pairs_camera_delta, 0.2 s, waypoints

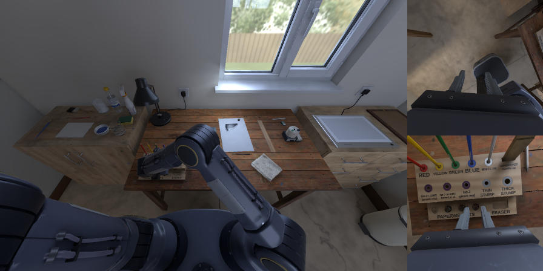R -231 202 757, 0 34 94, 100 0 0, 26. L -469 333 368, 0 64 77, 64 -58 49, 47. Base. Head 0 50. Camera 780, 0 -64 -77

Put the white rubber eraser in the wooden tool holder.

R: position x=-1 y=-31 z=-46 rotation rx=+0.0 ry=+0.1 rz=+0.1 | L: position x=+0 y=+0 z=+0 rotation rx=+0.0 ry=-0.1 rz=+0.1 | base forward=+0 left=+0 turn_left=+0.0
